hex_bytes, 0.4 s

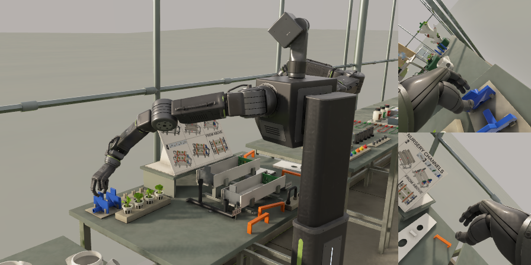R 365 322 2145, -12 99 7, -84 -14 52, 20, tips 12 23 105, 20 56 105, 5 56 105, -8 34 55, -18 33 49. L -378 640 1560, 0 100 0, 66 0 75, 22, tips 12 -22 104, 20 -56 105, 5 -57 105, -8 -34 55, -18 -33 50. Base. Camera 1545, 0 24 97, 100 -2 0

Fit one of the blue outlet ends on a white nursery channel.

800800800800800800C268008008008008008008008008008008008008008008008017F586D8187EF805BB2800800800800800800800800800800800800800800800800800800
